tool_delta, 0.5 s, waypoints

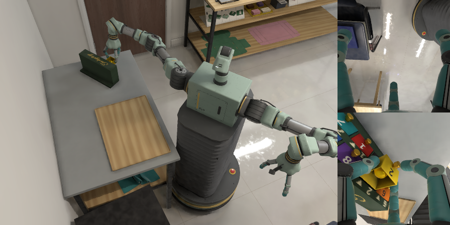R -360 1354 1530, -10 98 -17, 99 8 -10, 45, tips 0 -36 147, 19 11 144, -29 18 147. L 485 1157 573, 0 100 0, -86 0 52, 142, tips 0 82 147, 71 -41 147, -71 -41 147. Base. Camera 1467, 1 79 62, 100 -1 0

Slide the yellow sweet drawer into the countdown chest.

R479488505502497500485t500508498i500500501m506490497 L499500500500500500500 B500500500
